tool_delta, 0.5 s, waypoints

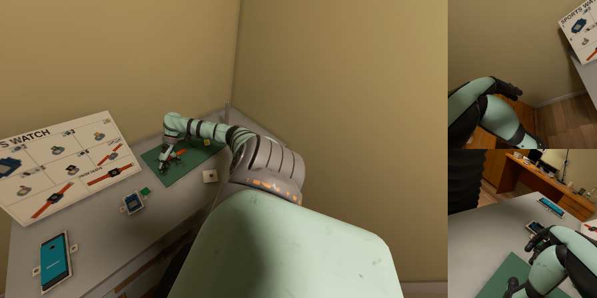R -200 566 391, 25 95 -19, -63 1 -77, 29, tips 12 11 92, 13 69 92, 6 36 62. L -513 183 -209, 0 100 0, 92 0 -39, 81, tips 13 10 103, 18 -89 104, 3 -90 105. Base. Head -67 46. Camera 1440, 4 74 68, 100 -6 0

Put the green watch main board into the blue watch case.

R485550495479497562503t500497500i500502500m500500501 L500500500500500500500 B500500500 E501500
